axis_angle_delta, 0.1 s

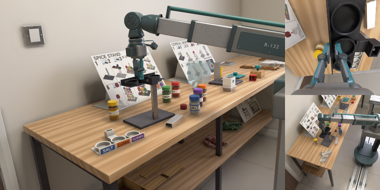R 337 -606 183, 0 0 -100, 14 99 0, 10. Base. Camera 1072 121 391, -69 -67 -27, -68 73 -7

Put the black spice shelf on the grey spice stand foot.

position: 0.0 0.0 -3.5; gripper: 0.0
base: 0.0 0.0 0.0
